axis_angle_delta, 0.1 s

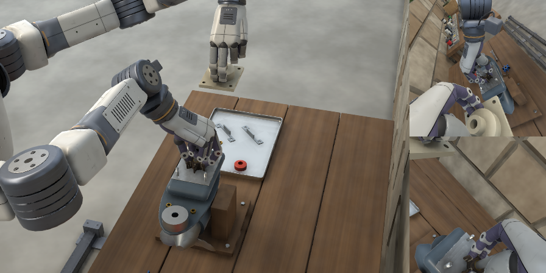R 543 104 217, 0 0 -100, 99 15 0, 15, tips 15 29 124, 23 55 125, 6 62 125, -10 40 60, -21 40 54. L 560 289 323, 0 0 -100, -4 100 0, 51, tips 16 -13 124, 24 -79 126, 6 -79 125, -10 -43 56, -22 -42 51. Base. Camera 767 -799 1012, -18 76 -62, 98 20 -3

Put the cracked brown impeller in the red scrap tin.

right position: 0.0 0.0 0.2; rotation: 0.81 0.30 0.51 0.1; gripper: 0.0; thumb: 0.1 0.8 -0.2; index: -0.1 -0.5 -0.2; middle: 0.0 -0.4 -0.2; ring: 0.0 0.0 -0.1; little: 0.0 0.0 0.0
left position: 0.0 0.0 0.0; gripper: 3.6; thumb: 0.0 -1.2 -0.1; index: 0.0 0.5 0.0; middle: 0.0 0.7 -0.1; ring: 0.0 0.1 0.0; little: 0.0 0.0 0.0
base: 0.0 0.0 0.0
